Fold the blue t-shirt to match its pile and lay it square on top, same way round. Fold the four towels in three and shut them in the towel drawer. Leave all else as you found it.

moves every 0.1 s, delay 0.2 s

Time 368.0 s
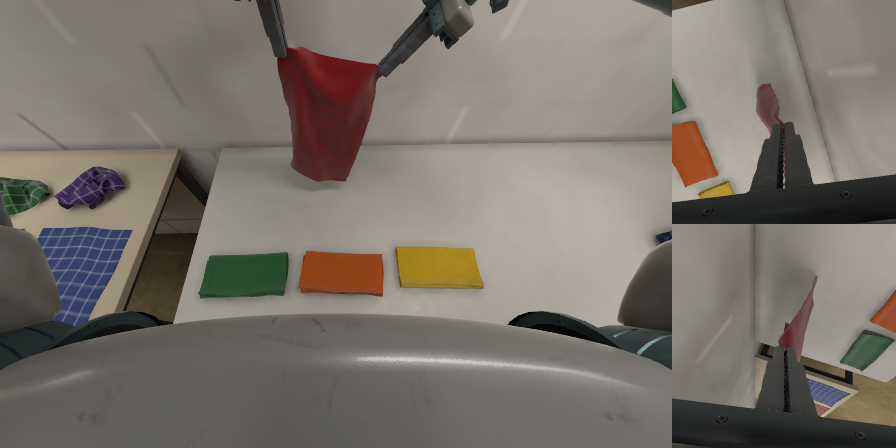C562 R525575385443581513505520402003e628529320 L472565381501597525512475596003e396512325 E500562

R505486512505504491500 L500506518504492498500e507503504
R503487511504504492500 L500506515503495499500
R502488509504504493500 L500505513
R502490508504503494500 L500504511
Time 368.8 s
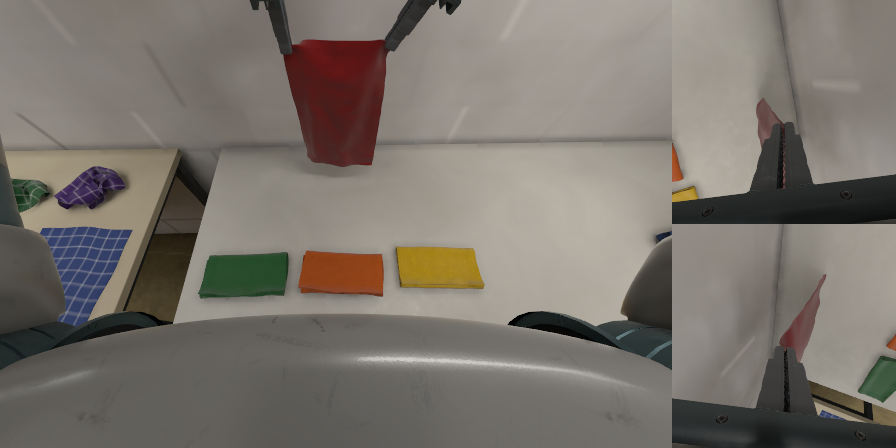C562 R528567393460588526502529404003e621517322 L473569392500595531500469595003e400514327 E500562

R500497501
L500500500
hold
L500499499500499500500
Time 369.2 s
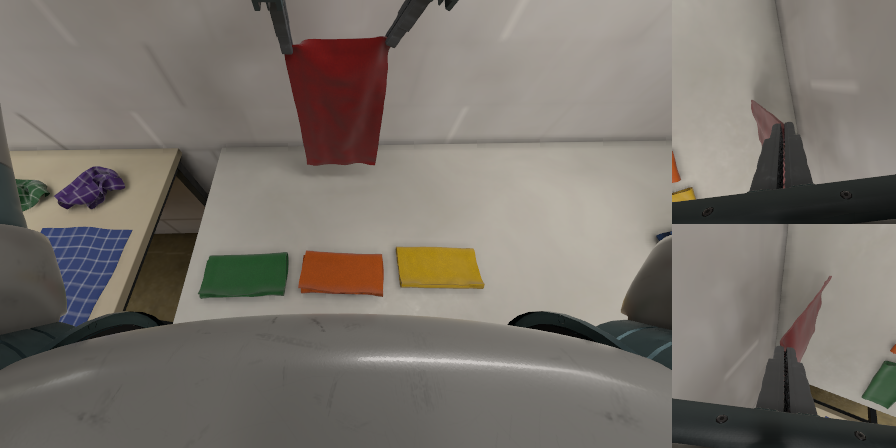C562 R528566394462588528501531405003e620516322 L473570393500595531500469595003e401515328 E500562

hold
hold
hold
hold
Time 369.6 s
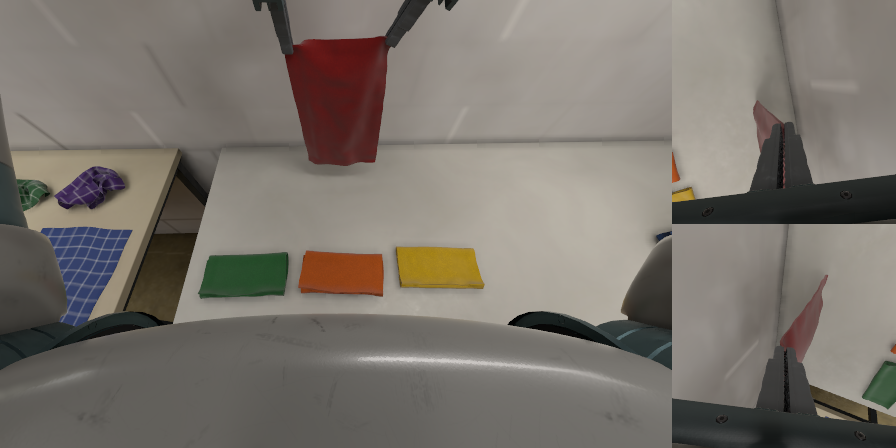C562 R528566394462588529501531405003e620516322 L473570394500595531499469595003e401515328 E500562

hold
R499498498
hold
hold
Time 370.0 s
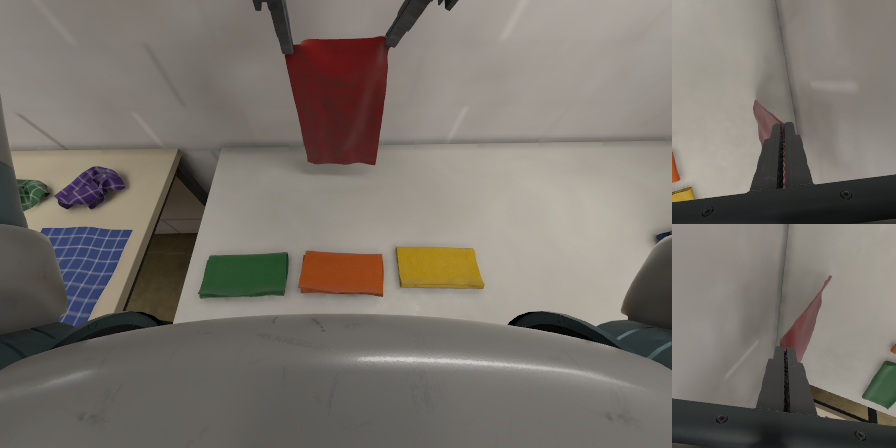C562 R528566394462588528501531405003e620516322 L473570394499595531499469595003e401515328 E500562

R499499499
hold
hold
L499499499
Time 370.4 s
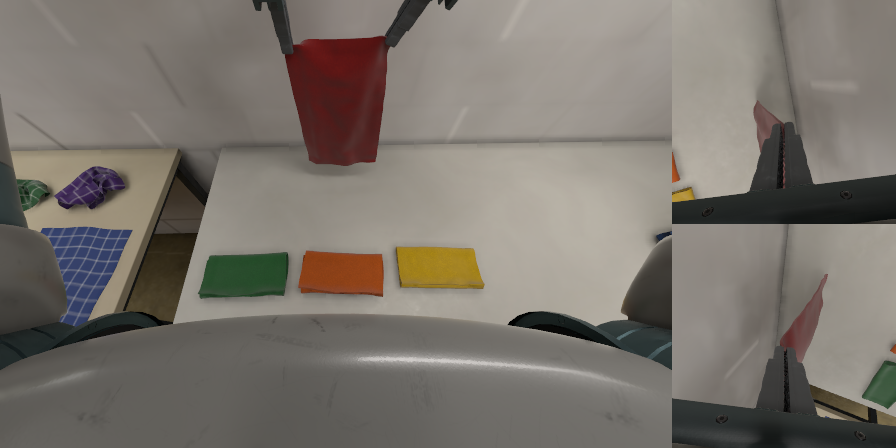C562 R528566394462588528501531405003e620516322 L473570394499595531499469595003e401515328 E500562

hold
hold
hold
hold
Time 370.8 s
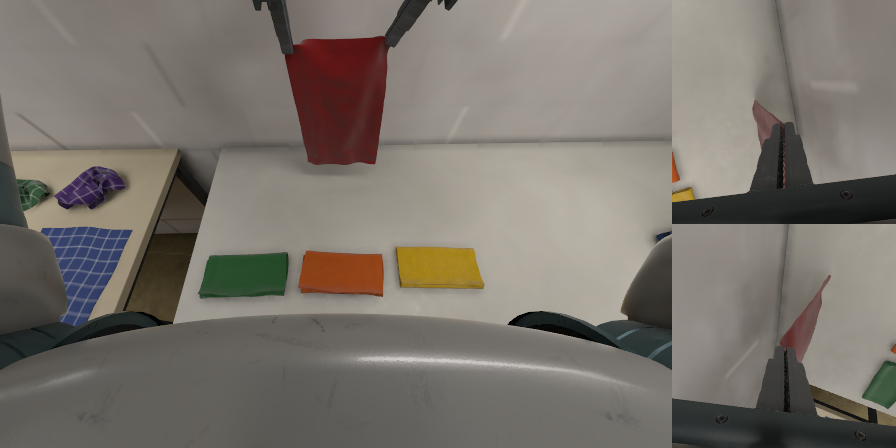C562 R528566394462588528501531405003e620516322 L473570394499595531499469595003e401515328 E500562

hold
hold
hold
hold
